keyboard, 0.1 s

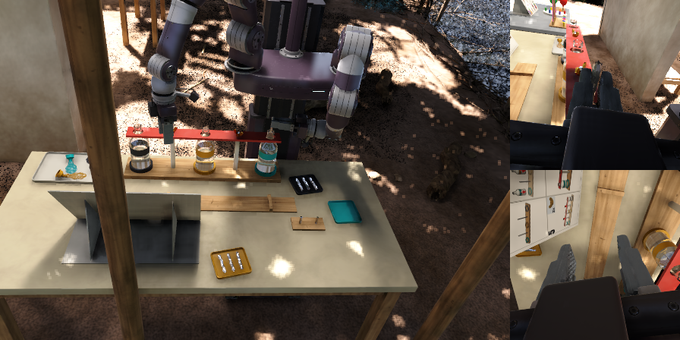R -204 735 1063, 0 100 0, -40 0 92, 50. L 156 820 1326, -100 -1 9, 9 0 100, 11. Base. Camera 1071, 6 62 78, 100 -10 0

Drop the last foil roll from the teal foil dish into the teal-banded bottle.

L> f5 x3
